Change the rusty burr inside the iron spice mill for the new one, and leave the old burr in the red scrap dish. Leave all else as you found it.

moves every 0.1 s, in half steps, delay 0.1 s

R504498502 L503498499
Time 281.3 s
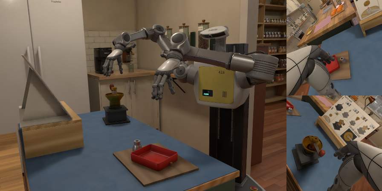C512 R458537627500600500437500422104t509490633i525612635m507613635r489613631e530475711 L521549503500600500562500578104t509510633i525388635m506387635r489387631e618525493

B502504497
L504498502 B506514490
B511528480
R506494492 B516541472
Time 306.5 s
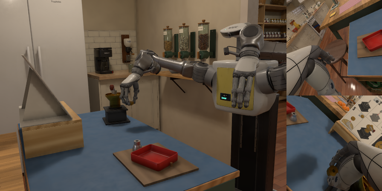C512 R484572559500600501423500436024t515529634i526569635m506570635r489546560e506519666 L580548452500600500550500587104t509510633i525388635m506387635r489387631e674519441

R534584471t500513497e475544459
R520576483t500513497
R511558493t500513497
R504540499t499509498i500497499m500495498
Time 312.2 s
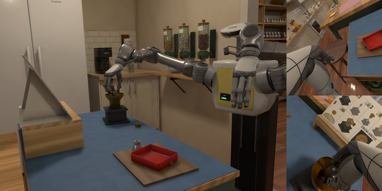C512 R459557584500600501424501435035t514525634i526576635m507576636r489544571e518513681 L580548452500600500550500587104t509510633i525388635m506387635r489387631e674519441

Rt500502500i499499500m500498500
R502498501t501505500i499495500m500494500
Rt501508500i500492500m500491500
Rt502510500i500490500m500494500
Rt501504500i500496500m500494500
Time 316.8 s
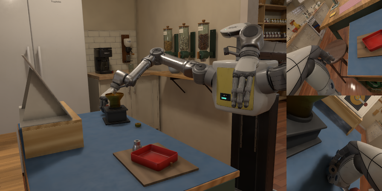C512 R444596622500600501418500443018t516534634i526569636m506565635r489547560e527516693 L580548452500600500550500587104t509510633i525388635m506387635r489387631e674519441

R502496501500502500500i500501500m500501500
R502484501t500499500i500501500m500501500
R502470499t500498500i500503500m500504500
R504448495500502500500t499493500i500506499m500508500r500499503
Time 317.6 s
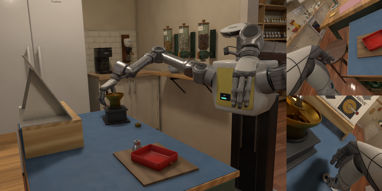C512 R446580619500600500414500449035t514525634i526577635m506576635r489544567e530513694 L580548452500600500550500587104t509510633i525388635m506387635r489387631e674519441

R524418442500514500500i500498500
R526420441500514500500r500500502
R527422439500514500500
R527424437500514500500
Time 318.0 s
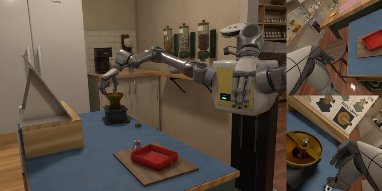C512 R450562607500600500409500458032t515526634i526575635m506575635r489544571e527513691 L580548452500600500550500587104t509510633i525388635m506387635r489387631e674519441

R529430433500514500500
R530446428500512500500
R533462426500512500500e454502444
R527478439500510500500e463500451
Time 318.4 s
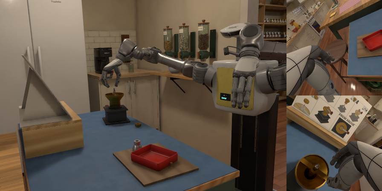C512 R456550592500600500405500468032t515526634i526575635m506575635r489543571e519514683 L580548452500600500550500587104t509510633i525388635m506387635r489387631e674519441

R520488456500506500500
R511496478
hold
R504498501500500500500
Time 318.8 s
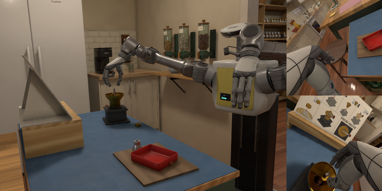C512 R459548584500600500404500472032t515526634i526575635m506575635r489543571e513514675 L580548452500600500550500587104t509510633i525388635m506387635r489387631e674519441

hold
R502502501
R502518501
R502536501
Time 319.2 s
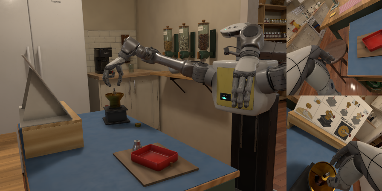C512 R460548584500600500404500472032t515526634i526575635m506575635r489543571e513514675 L580548452500600500550500587104t509510633i525388635m506387635r489387631e674519441

R501550502
R501554502
R504546501
R504532501
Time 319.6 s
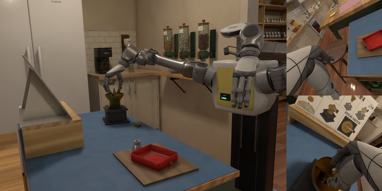C512 R460559584500600501404500472032t515526634i526575635m506575635r489543571e513516676 L580548452500600500550500587104t509510633i525388635m506387635r489387631e674519441

R502514501
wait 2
Ri500499500m500499500
Rt501504500i500496500m500496500
Rt501507500i500492500m500492500
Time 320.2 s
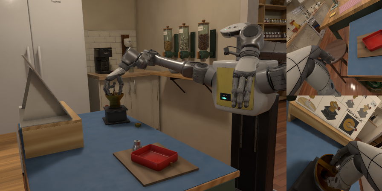C512 R460562584500600500404500472032t515527634i526574635m506574635r489543571e513517677 L580548452500600500550500587104t509510633i525388635m506387635r489387631e674519441

Rt501509500i500496500m500494500
Rt500503500i500495500m500496500
Rt500499500i500499500m500501500
Rt501509497i499495498m500496498r500500498
Rt502521493i498490497m500491496r500500497
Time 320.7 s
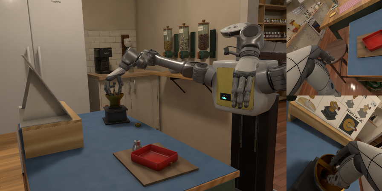C512 R460562584500600500404500472021t515531634i526568636m506569635r489543571e513517677 L580548452500600500550500587104t509510633i525388635m507387635r489387631e674519441

Rt502520493i499491497r500500497
Rt501518494r500500497
Rt501518494r500500497
R502492501t501518494i498491497r500500497
